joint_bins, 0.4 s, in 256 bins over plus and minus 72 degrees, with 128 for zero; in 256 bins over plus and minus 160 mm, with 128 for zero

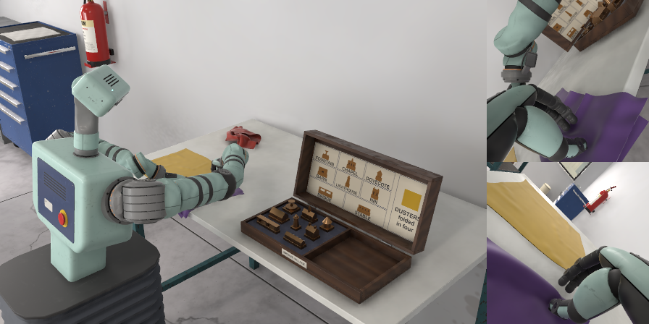R joints 85 10 -65 41 120 -48 -34, 611 145 17, 6 25 -97, 25 93 26, 19, tips 13 24 104, 18 55 105, 4 56 105. L joints 49 64 -60 136 33 -66 82, 439 109 18, 27 -16 -95, -81 50 -31, 20, tips 13 -23 104, 18 -55 105, 3 -56 105. Torso joints 202. Base. Camera -497 -1288 953, 59 68 -43, 75 -66 -3

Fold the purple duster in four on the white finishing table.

129 124 130 123 129 126 126 73 128 127 128 128 128 128 128 128 128 127 127 128 129 129 125 130 92 128 128 128 128 128 128 128 128 128 128 128 128 128
